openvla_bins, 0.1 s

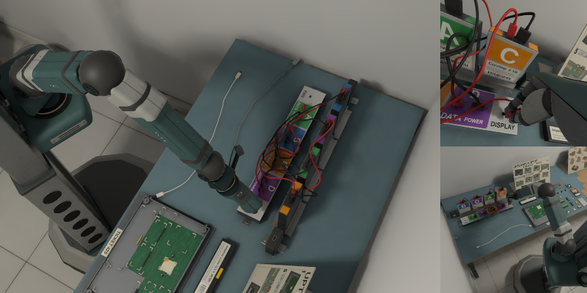R 90 158 1440, 14 18 97, 67 71 -23, 0, tips 2 40 123, 18 46 124, 6 44 64. Base. Camera 1431, -7 -44 -89

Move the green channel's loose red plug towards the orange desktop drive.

127 129 128 127 128 126 0 128 128 128 128 128 128 128 128 128 128 128 128
